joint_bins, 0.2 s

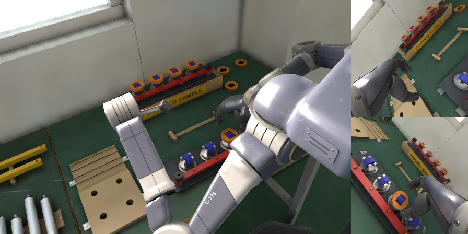R joints -1 66 -87 111 30 -98 83, 347 103 93, 1 1 -100, 94 34 1, 67, tips 15 6 125, 24 88 126, 7 90 126, -10 40 62, -22 40 56. L joints 92 65 -68 105 77 -80 -11, 422 400 153, 0 0 -100, -96 27 0, 66, tips 15 -6 125, 24 -87 126, 6 -88 125, -10 -40 66, -22 -39 60. Torso joints 586. Base. Camera -158 553 760, 66 -33 -68, -51 -86 -8

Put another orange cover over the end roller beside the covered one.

162 130 130 132 134 140 109 181 128 128 128 128 128 128 128 127 128 128 128 129 128 127 129 128 128 128 128 128 128 128 176 128 128 128 128 128 128 128 128 128 128 128 128 128 128 128 128 128 128 128
